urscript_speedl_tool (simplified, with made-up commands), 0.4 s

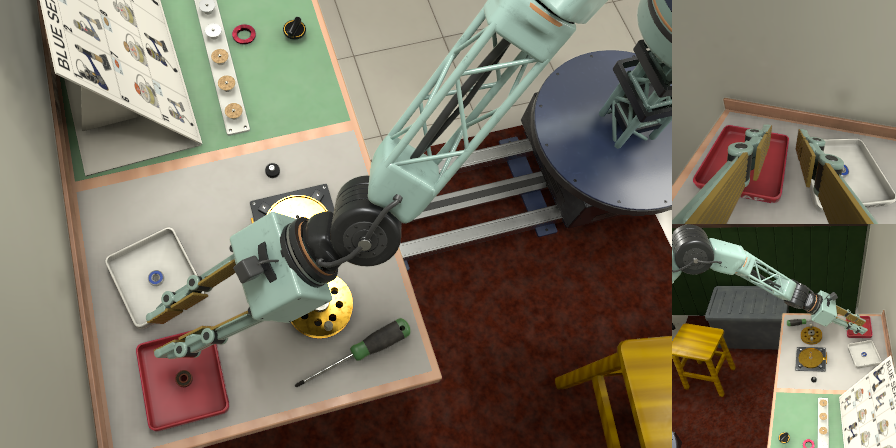R -206 971 250, -79 56 -27, -32 0 95, 40. Camera 1050, 3 92 39, 100 -3 0

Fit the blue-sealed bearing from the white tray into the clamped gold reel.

speedl(in_tool([-0.006, 0.201, 0.011, -0.15, 0.05, 0.09]), a=5)
rq_move(197)
